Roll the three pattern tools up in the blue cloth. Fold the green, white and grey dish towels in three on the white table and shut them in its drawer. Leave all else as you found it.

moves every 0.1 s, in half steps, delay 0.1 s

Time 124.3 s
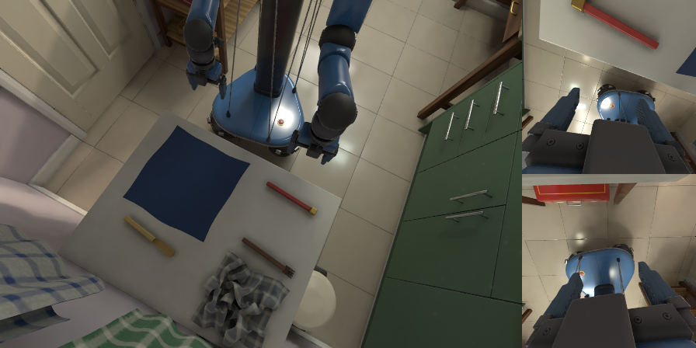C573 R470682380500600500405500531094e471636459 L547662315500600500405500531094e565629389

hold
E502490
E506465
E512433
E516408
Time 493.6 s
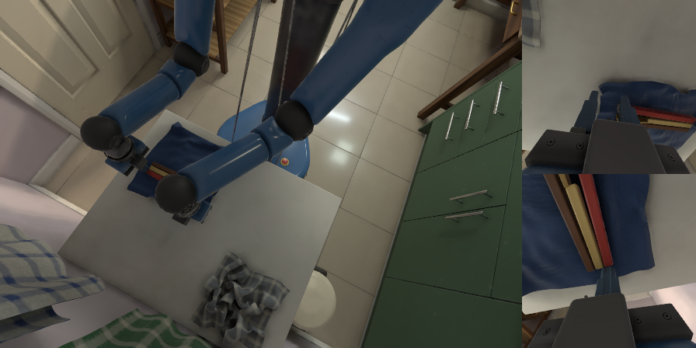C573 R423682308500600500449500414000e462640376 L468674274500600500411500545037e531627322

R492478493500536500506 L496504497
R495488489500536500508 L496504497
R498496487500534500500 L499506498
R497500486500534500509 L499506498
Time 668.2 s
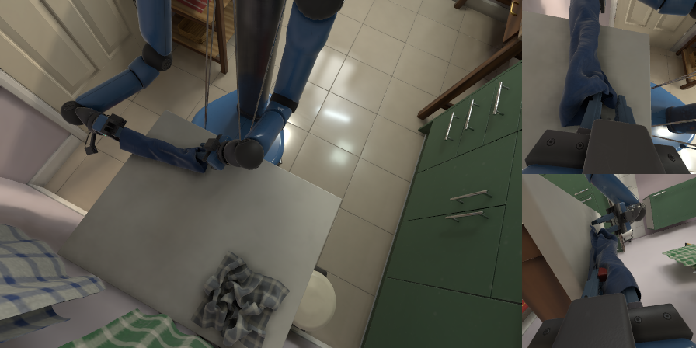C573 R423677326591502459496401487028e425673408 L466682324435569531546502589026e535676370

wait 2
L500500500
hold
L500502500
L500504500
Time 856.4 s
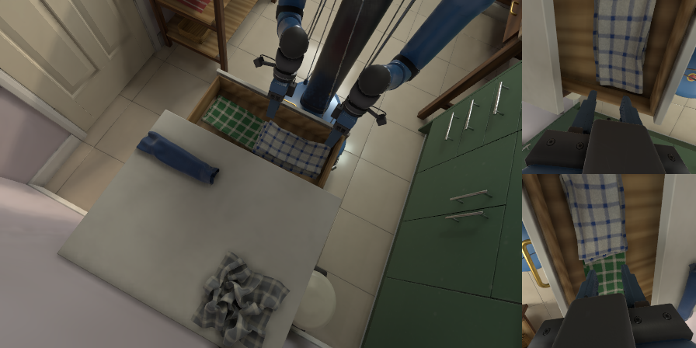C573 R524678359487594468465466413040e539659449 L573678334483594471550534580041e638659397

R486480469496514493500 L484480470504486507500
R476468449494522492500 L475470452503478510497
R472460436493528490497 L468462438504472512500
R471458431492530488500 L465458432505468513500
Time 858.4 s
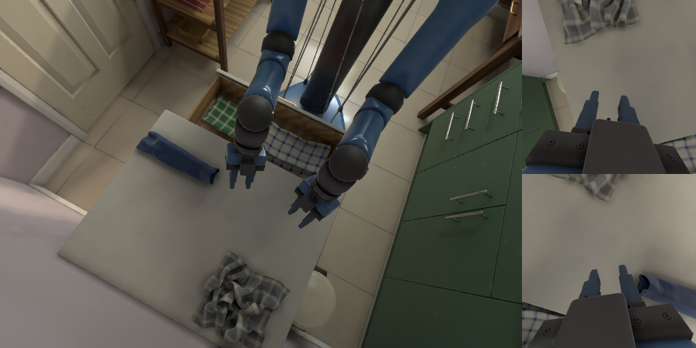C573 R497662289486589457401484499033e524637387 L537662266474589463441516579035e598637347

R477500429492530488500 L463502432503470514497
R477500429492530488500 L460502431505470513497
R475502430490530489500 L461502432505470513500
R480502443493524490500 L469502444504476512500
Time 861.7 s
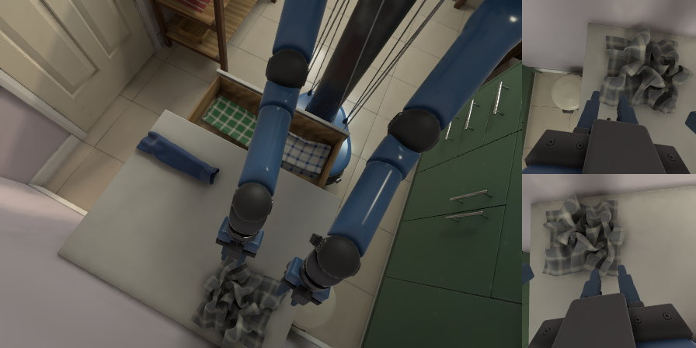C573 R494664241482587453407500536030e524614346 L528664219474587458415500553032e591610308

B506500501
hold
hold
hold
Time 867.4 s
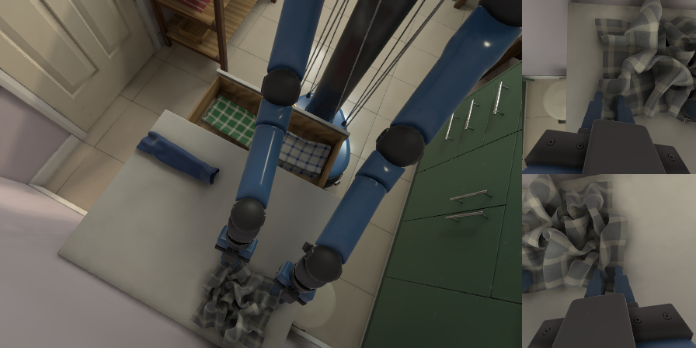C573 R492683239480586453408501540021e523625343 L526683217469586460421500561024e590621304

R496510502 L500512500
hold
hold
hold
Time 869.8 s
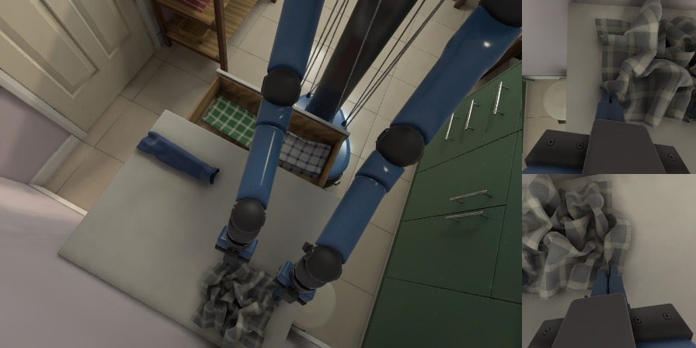C573 R492683239480586454409500541007e523625343 L526683217469586460421500561003e590621304

R498512501
R500512500502500499500
R500512500502500499495 L501512502502500499495
hold
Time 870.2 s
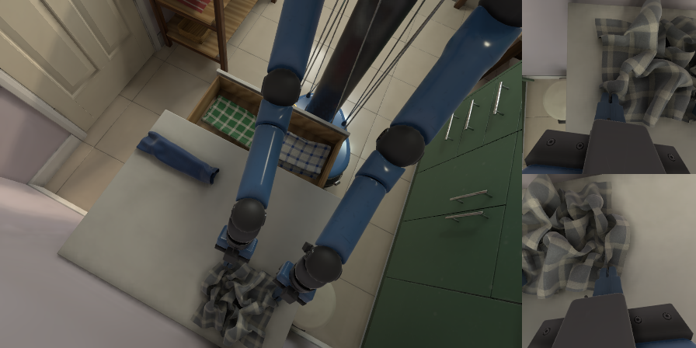C573 R491683239479586454409500541003e523625343 L526683217469586460421500561004e590620304

hold
hold
hold
hold
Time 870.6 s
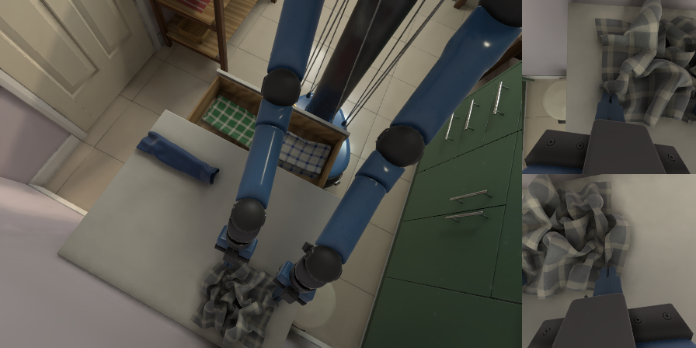C573 R491683239479586454409500541002e523625343 L526683217469586460421500561003e590621304

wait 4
L501514502
hold
hold
hold
R500510500 L501510502
R499506503 L502506504
R500500504504500498500 L504500503
R499494507 L505494504502498499500
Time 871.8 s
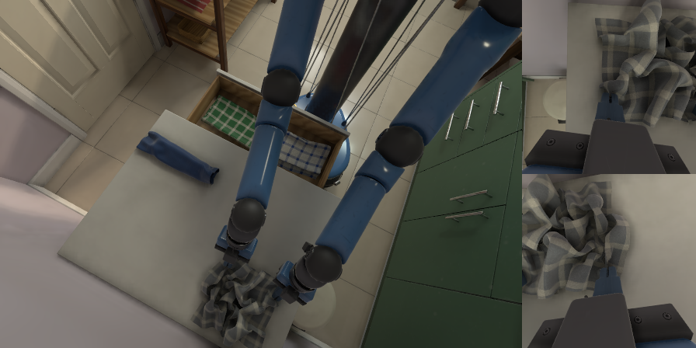C573 R491683239479586454409500541002e523626343 L526683217469586460421500561003e590622305

R499490507 L505488506
R501486511 L506484508
R499482521 L513482512500498500500
R498482530 L517482516
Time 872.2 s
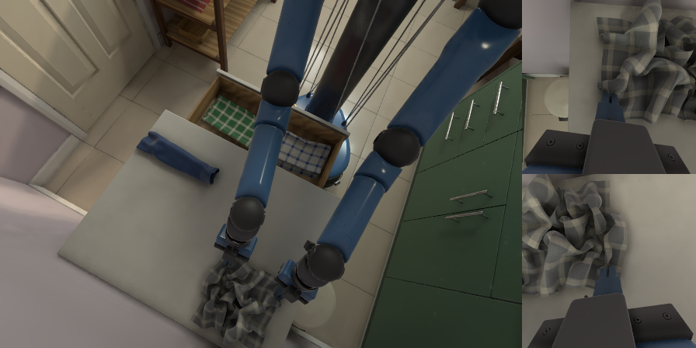C573 R491681240480587455409500541002e523628344 L527681218470587461420500561003e592625306

R498484535500498500500 L522484520500498500500
R498484535 L523484522
R498486535 L520486521500498500500
R499486537 L520486521
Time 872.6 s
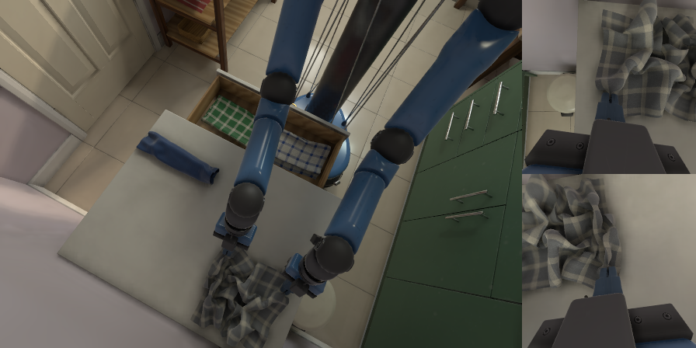C573 R491677248480587455408500540002e523637351 L531677223470587460420500559003e595634311

R497486538 L522486520502498499500
R498486535502498499500 L522486520502496499500
R498488528 L517488516
R498492519 L511492512
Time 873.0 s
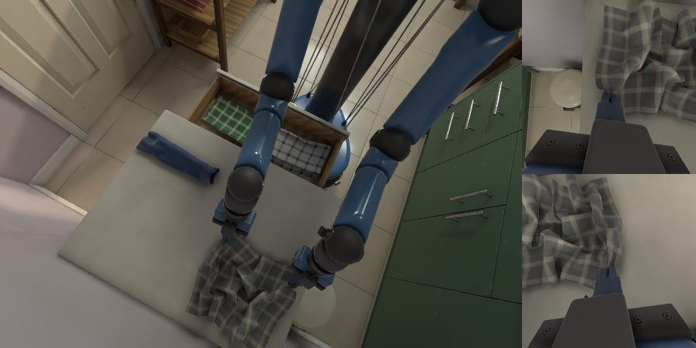C573 R490674256481587455408500539002e523643356 L536674227471587460418500558003e598640314

R498496510
hold
L500500500
hold
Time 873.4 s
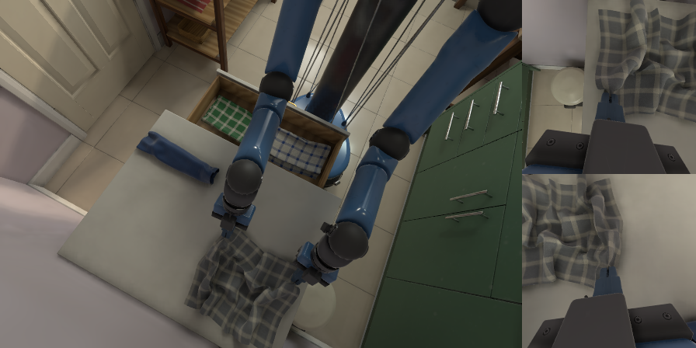C573 R490673258481587455408500539002e523645358 L537673229472587460418500557003e599641315

hold
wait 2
R502498517498500501500 L513498512498500501500
R505496536 L527496527498498501500
R506496555498500501500 L542494542
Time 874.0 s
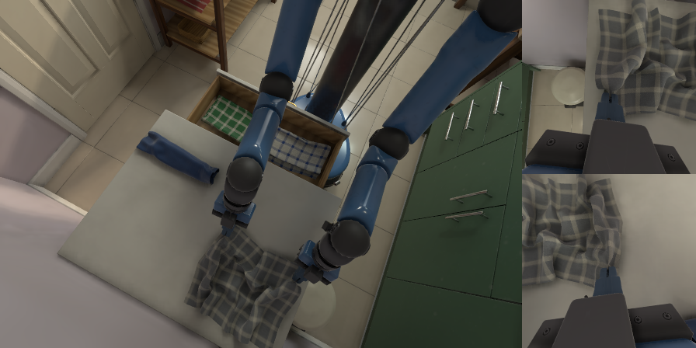C573 R490673260481587455408500539002e524646359 L538673229471587460418500558003e600643316

R506494569 L551492551498498501500
R507494575498500501500 L555494555498496501500
R510494576 L557496554
R511498575498500501500 L555498555497498499500
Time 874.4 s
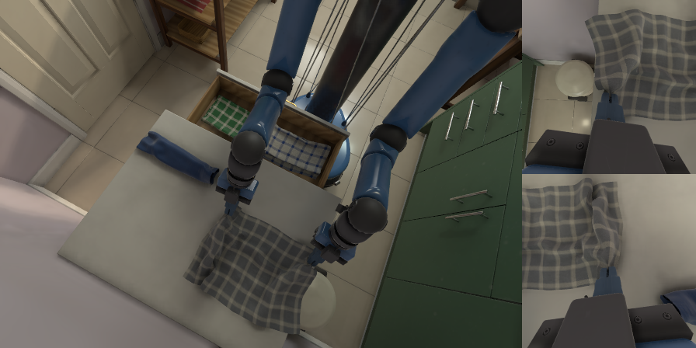C573 R492672276480586453408500539002e526655370 L550671242472586458417500555003e607653325

R515500573 L552500557498498501500
R519502573 L549502560500498500500
R521504572501500502500 L545504562500498500500
R526506572498500501500 L544506563
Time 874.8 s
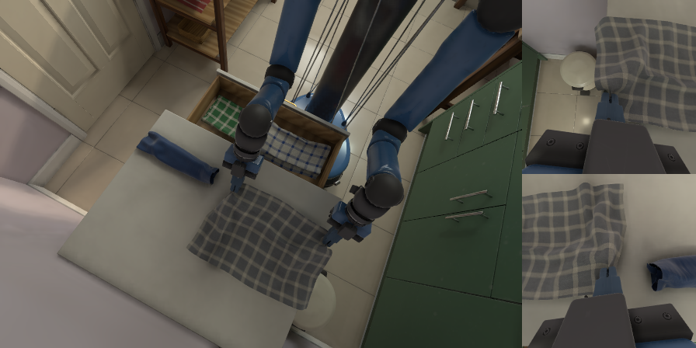C573 R495672292480585452408500539002e529663383 L562672255472585456416500554003e615661336

R529508570 L543508566500498500500
R531510569 L541510567
R533512569 L540512565
R533512569 L540512565498498501500
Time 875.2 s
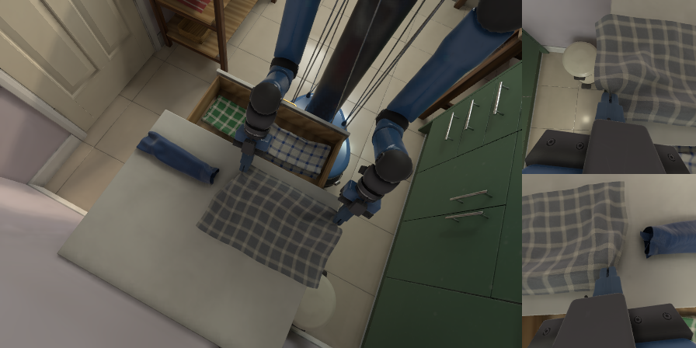C573 R501673306480585451408500539002e535668398 L570673267472585456416500554003e624667349

R532510567 L537510564
R526508554499500503500 L529508552
R516506539 L521506536
R507504519500500500500 L511504517
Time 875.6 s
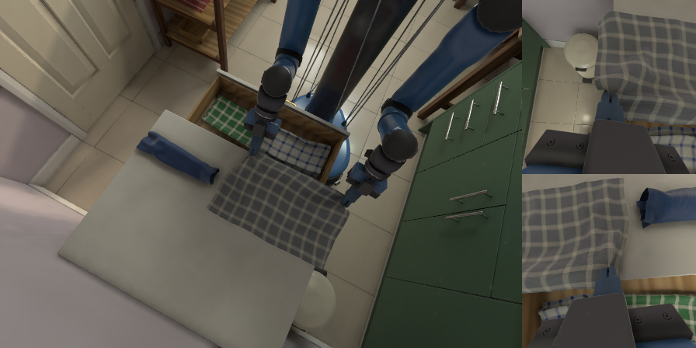C573 R508676322479584451408499539002e540671412 L578675282472584454415500553003e632671362

hold
hold
hold
hold
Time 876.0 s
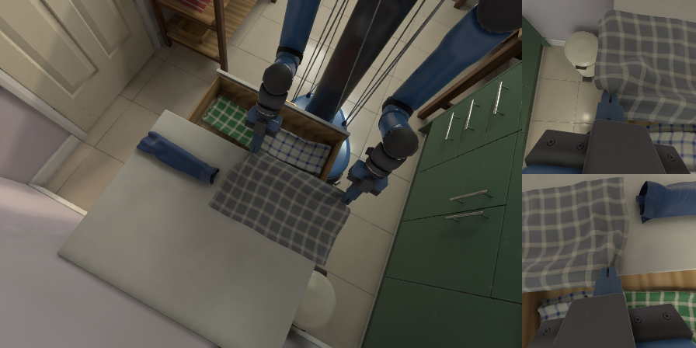C573 R509676323479584451408500539002e541671415 L579676283472585455415500553003e634671364

hold
hold
L497504499
L496510500500500500510
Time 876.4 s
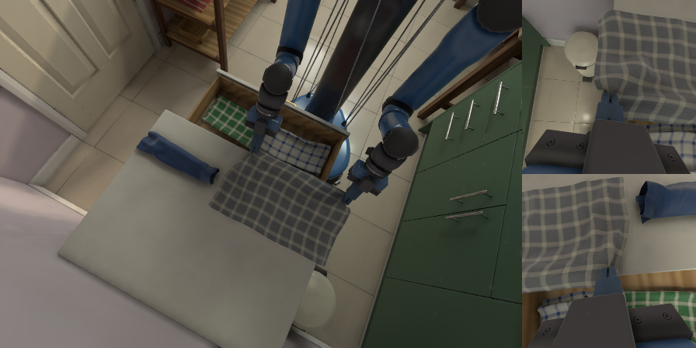C573 R509676323479584451408500539002e541671415 L579676283472585455415500553003e634671364

L496512500500500500507
L496510500499500498519
hold
L498496501502500499518
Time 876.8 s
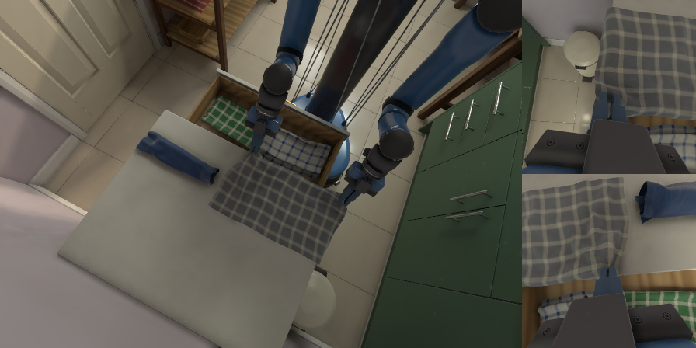C573 R509676323479584451408500539002e541671415 L578678283472585455415501553009e634671365

L496478500500510496500
L490462498496520488515
L486452498494526485500
L483452497494530485500
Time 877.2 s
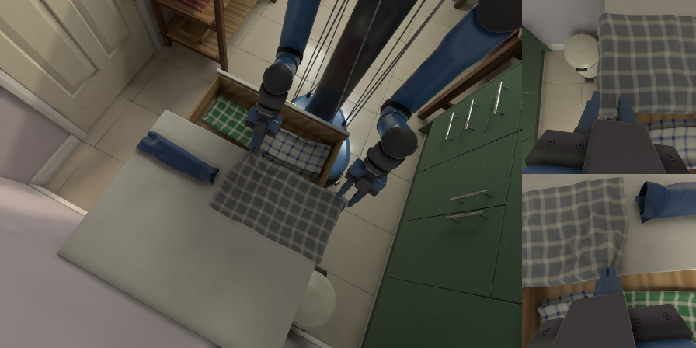C573 R509676323479584451408500539002e541671415 L577673283473586456421506561031e631670361

L480462497494530485500
L476474497494530485500
L473482496492532484500
L472488494492532484500
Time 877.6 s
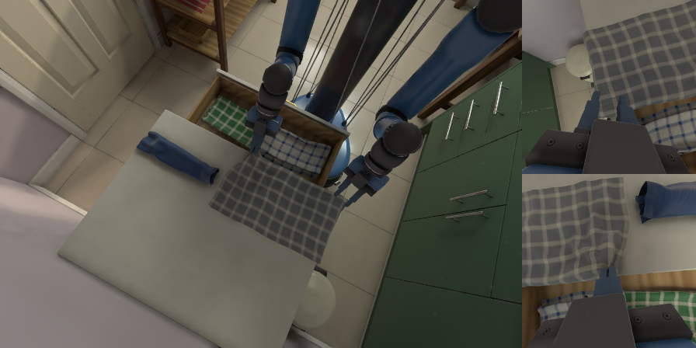C573 R509676323479584451408500539002e541671415 L572665282473587458437516576031e625669353

L470492493493530486500
L468494494494530488500
L468496494493532486500
L467494492493532486500
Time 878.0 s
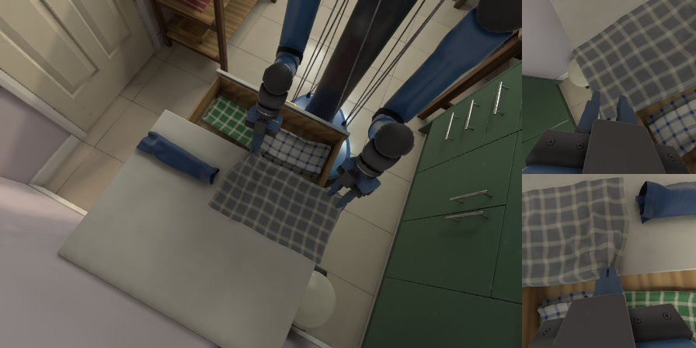C573 R509676323479584451408500539002e541671415 L565663281473588460462528588031e620667349

L466494495493532486500
L468494494493530486500
L468494494493530486500
L468494494493532486500
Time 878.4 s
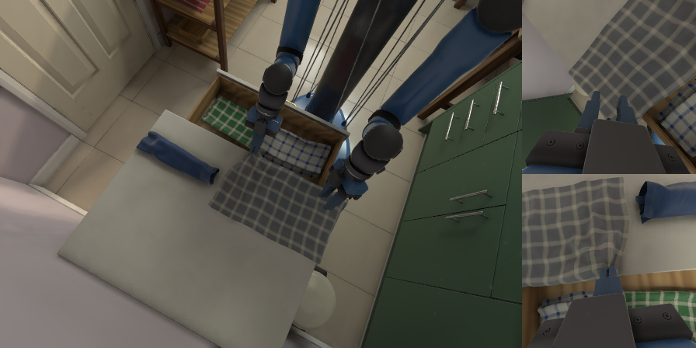C573 R509676323479584451408500539002e541671415 L558662279473588461485536592031e614664345

L467494492493532486500
L467494492493530486500
L468494494493530486500
L468494494493532486500
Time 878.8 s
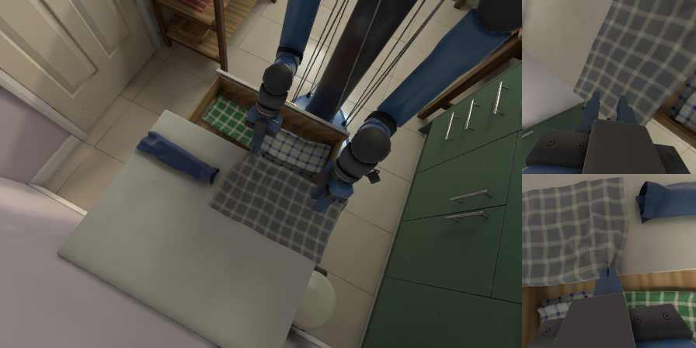C573 R509676323479584451408500539002e541671415 L550661278475589463515541590031e609661342

L466496495494532488500
L469496496494528488500
L481498498495518494500
L495498498497506499500
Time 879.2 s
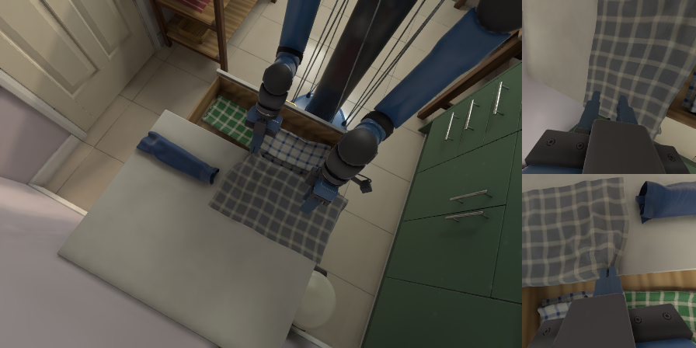C573 R509676323479584451408500539002e541671415 L543660276475590464538543582031e604658339

R501498502
hold
L501500502
L491500500499506498500
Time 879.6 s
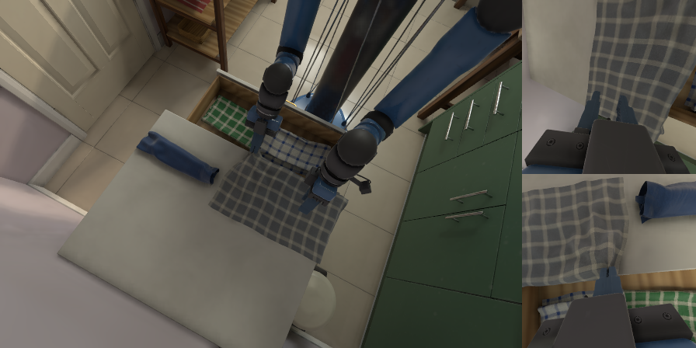C573 R509676323479584451408500539002e541671415 L543660276475590464539543581031e603658339

R500500500 L473500500496518493500
L461500498494528488500
L456502498493532486500
L456502498494532488500
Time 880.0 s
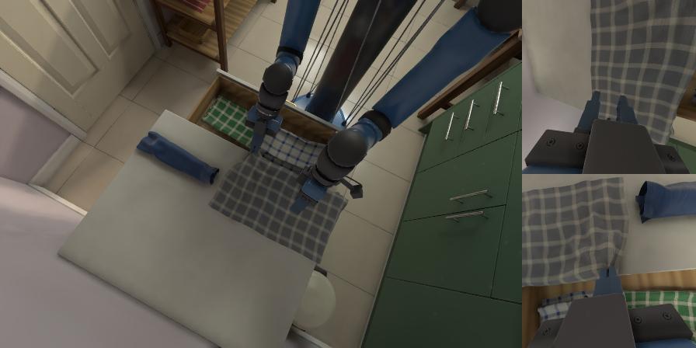C573 R509676323479584451408500539002e541671415 L537661276476590465554543572031e600656338

L456502498494532488500
L457502500492532488500
L457500500492532488500
L457502500494532488500
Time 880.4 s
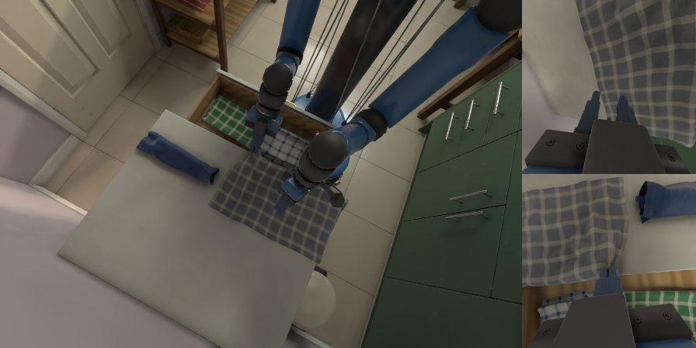C573 R509676323479584451408500539002e541671415 L527661276476591466574540554031e594653336

L458502497494532488500
L458502497492532488500
L456502498492532488500
L456500498494532488500
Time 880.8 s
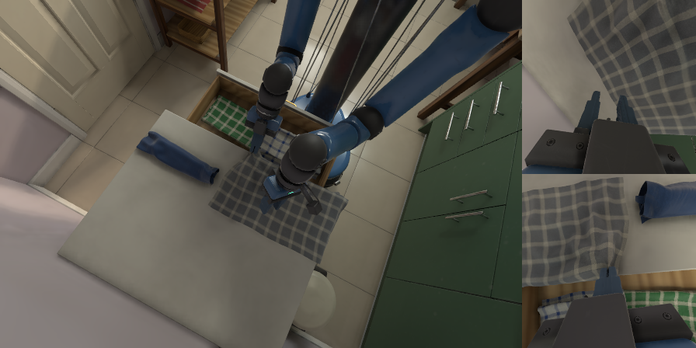C573 R509676323479584451408500539002e541671415 L517662275477591467589534531031e589648335

L458500497494532488500
L458504501494532488500
L459506503492532488500
L459508503492532488500
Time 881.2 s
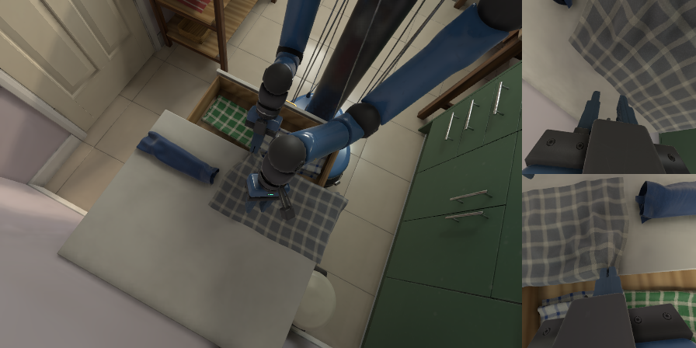C573 R509676323479584451408500539002e541671415 L507663275478592468597525506031e582642333

L454514506493532490500
L451520509493532490500
L453524513494532488500
L454526515494532488500
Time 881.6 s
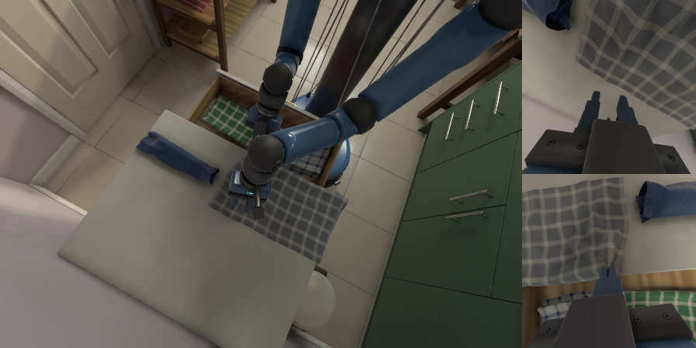C573 R509676323479584451408500539002e541671415 L498666276478592468597518484031e577637334

L454524515493534490500
L454524515493534490500
L454526515493532490500
L459524512493528490500
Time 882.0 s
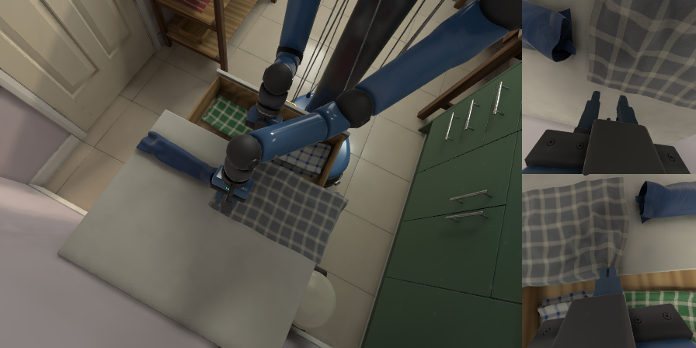C573 R509676323479584451408500539002e541671415 L487673280479593469590506456031e570629334

L467518510496522493500
L480510508498514496500
L493504504499506498500
hold
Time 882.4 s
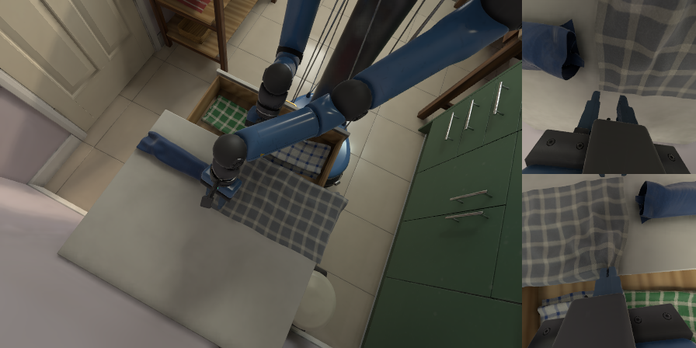C573 R509676323479584451408500539002e541671415 L480676282479593470582500443031e565621334

hold
hold
L500502500
L499506498
L499508498
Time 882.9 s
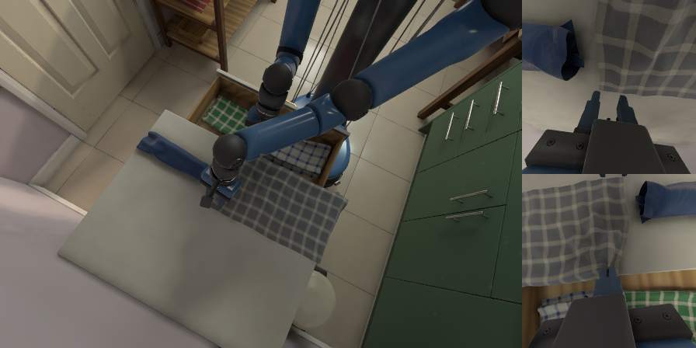C573 R509676323479584451408500539002e541671415 L480677281479593470582500443031e565621334

L502510499498498501500
L501508497498496501500
L500510500
L500510500500498500500
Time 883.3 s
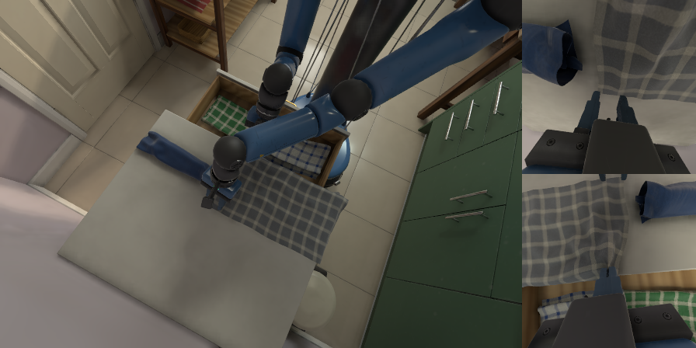C573 R509676323479584451408500539002e541671415 L480679281479593469583500445031e564620334

L501512497500498500500
L501510497500498500500
L502508499500498500500
L499508498500498500500
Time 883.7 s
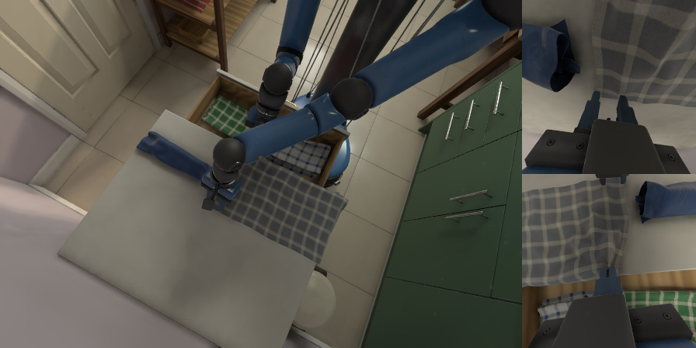C573 R509676323479584451408500539002e541671415 L480681281480593468584500446031e564619334

L499508498
hold
hold
hold
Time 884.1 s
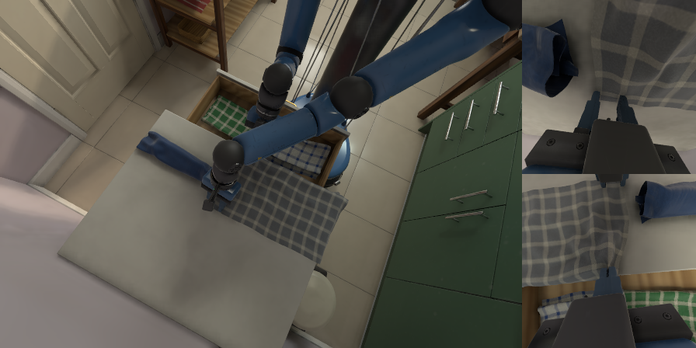C573 R509676323479584451408500539002e541671415 L480683280480593468585500447031e563617334

hold
L500502500
L500506500
L500506500
L501506502
hold
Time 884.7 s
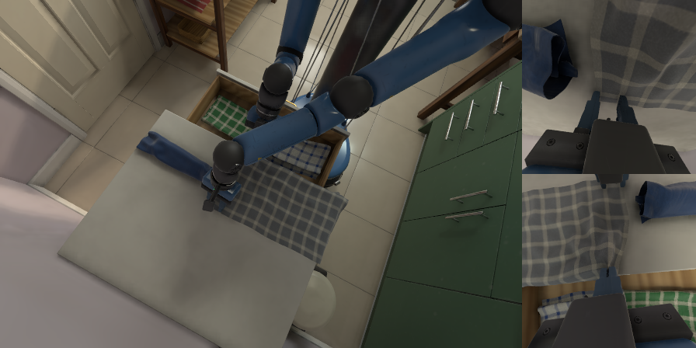C573 R509676323479584451408500539002e541671415 L480684280480593468585500447031e563617334

L501508502500500500496
hold
hold
hold
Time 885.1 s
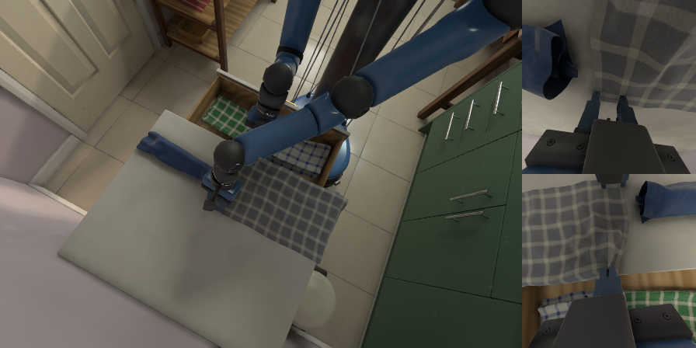C573 R509676323479584451408500539002e541671415 L480684280479592468585500447030e563617334

hold
hold
L503508501500500500496
hold
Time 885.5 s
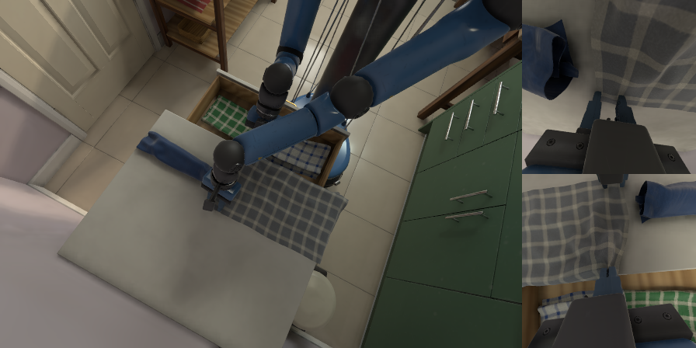C573 R509676323479584451408500539002e541671415 L480684280479592468585501447023e563617334

hold
L502510499501500497500
L502510499501500497496
hold
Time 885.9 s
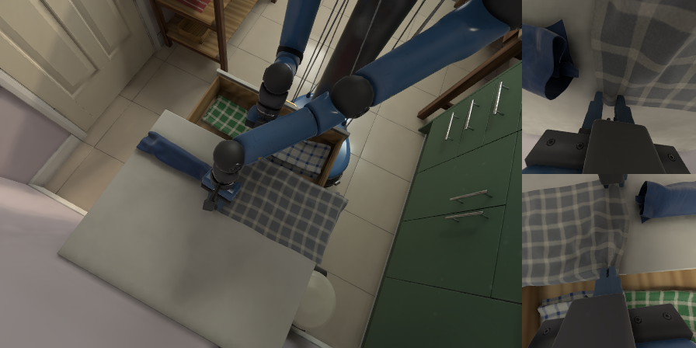C573 R509676323479584451408500539002e541671415 L480684280479592468585500447023e563617334

hold
hold
L504508500500500500496
hold
L504510500
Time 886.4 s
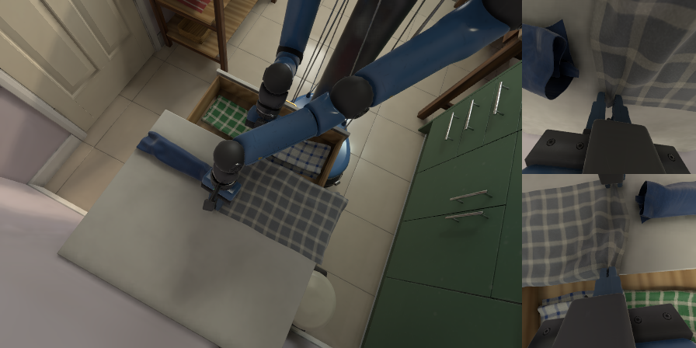C573 R509676323479584451408500539002e541671415 L480684280479592468585501447015e563617334

hold
L504510500501500497495
hold
hold
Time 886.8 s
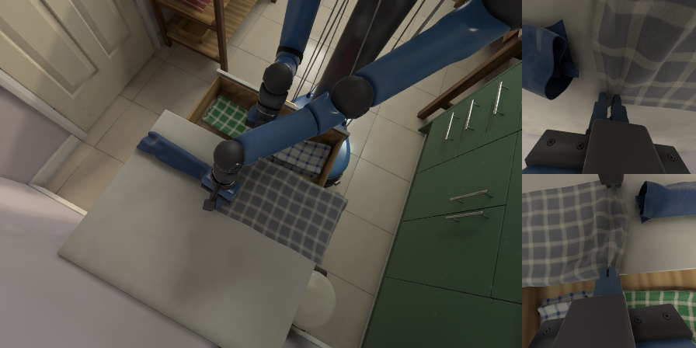C573 R509676323479584451408500539002e541671415 L480684280479592468585501447011e563617334

hold
L504510500499500498497
L504510500499500498506
hold
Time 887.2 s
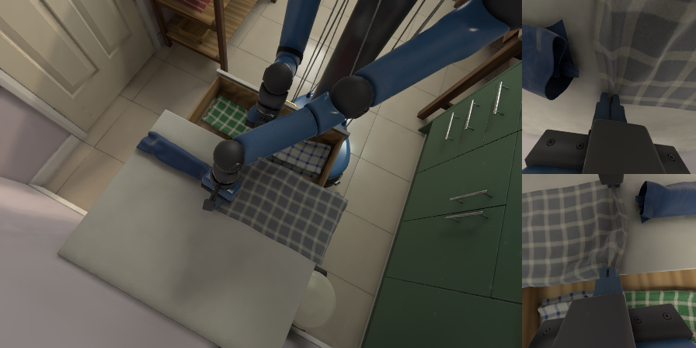C573 R509676323479584451408500539002e541671415 L480684280479592468585500447006e563617334

hold
L504510500502498499497
hold
hold
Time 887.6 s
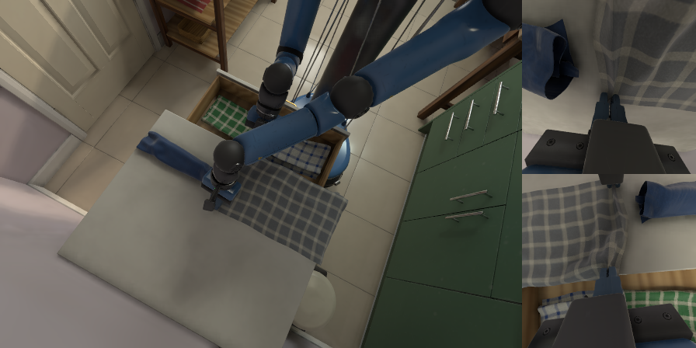C573 R509676323479584451408500539002e541671415 L480684280479592468585501447005e563617334

L503510501499502498504
L503510501499502498495
hold
hold
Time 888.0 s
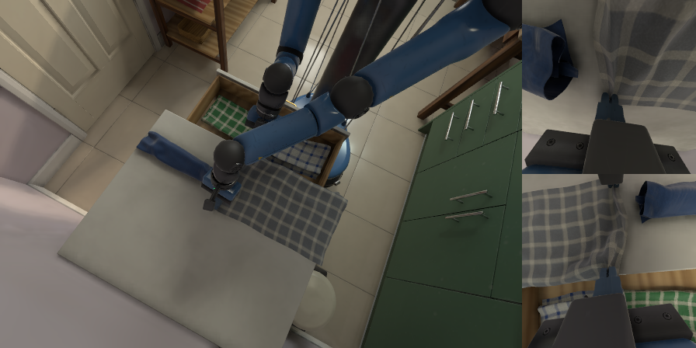C573 R509676323479584451408500539002e541671415 L480684280479592468585500447003e563618334

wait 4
L503508501
hold
hold
R500498500 L504504500
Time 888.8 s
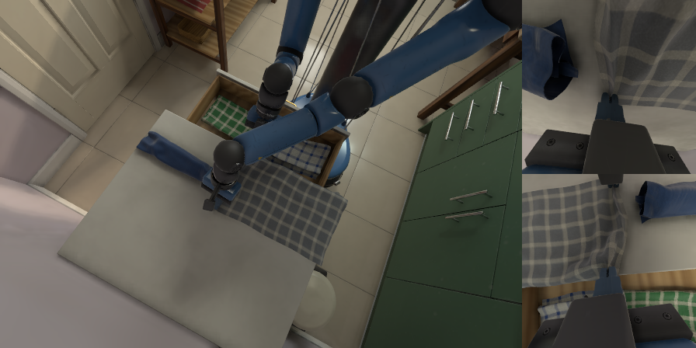C573 R509676323479584451408500539002e541671415 L480684280479592468585500447003e563618334

L504498500
R500496500 L505488497
R502492499 L506478495500498500500
R502490499502500499500 L509474495
